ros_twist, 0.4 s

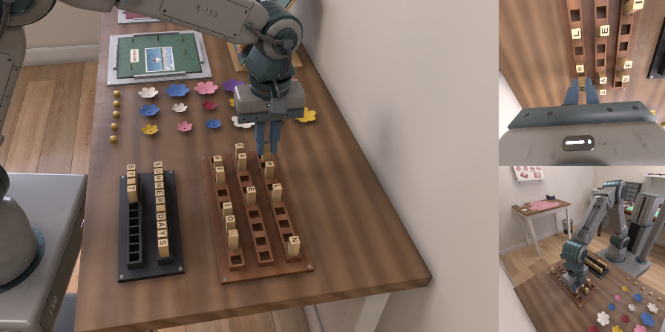R 535 150 70, 1 0 -100, -98 -19 -1, 13. Camera 495 -490 611, 1 73 -68, 100 1 3

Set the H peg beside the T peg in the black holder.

twist: {linear: {x: -0.130, y: -0.068, z: 0.079}, angular: {x: 0.00, y: 0.00, z: 0.00}}
gripper: {position: 0.000}
